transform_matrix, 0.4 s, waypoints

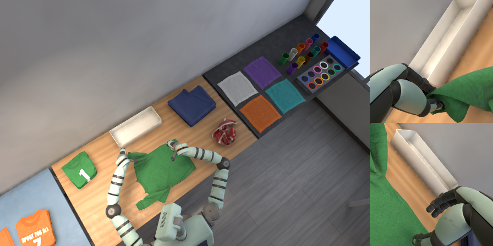R 647 -222 924, -1 0 -100, 99 17 -1, 41, tips 13 12 105, 18 66 105, 4 66 105. L 764 75 888, 1 0 -100, -98 19 -1, 0, tips 13 -31 105, 18 -41 105, 3 -39 106. Base. Camera 167 56 2662, 31 -24 -92, -50 -86 5
right matrix: -0.166 0.986 -0.007 0.647 0.986 0.166 -0.001 -0.222 0.001 -0.007 -1.000 0.924; gripper: 0.041; thumb: 0.013 0.012 0.105; index: 0.018 0.066 0.105; middle: 0.004 0.066 0.105
left matrix: -0.194 -0.981 0.007 0.764 -0.981 0.194 0.000 0.075 -0.001 -0.007 -1.000 0.888; gripper: 0.000; thumb: 0.013 -0.031 0.105; index: 0.018 -0.041 0.105; middle: 0.003 -0.039 0.106
base: 0.000 0.000 0.000

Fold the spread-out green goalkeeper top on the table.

right matrix: -0.157 0.988 0.000 0.691 0.988 0.157 0.000 -0.244 0.000 0.000 -1.000 0.881; gripper: 0.037; thumb: 0.013 0.015 0.105; index: 0.018 0.064 0.105; middle: 0.004 0.065 0.105
left matrix: -0.194 -0.981 0.007 0.764 -0.981 0.194 -0.001 0.075 -0.001 -0.007 -1.000 0.889; thumb: 0.018 -0.068 0.082; index: 0.015 -0.017 0.090; middle: 0.005 -0.026 0.097
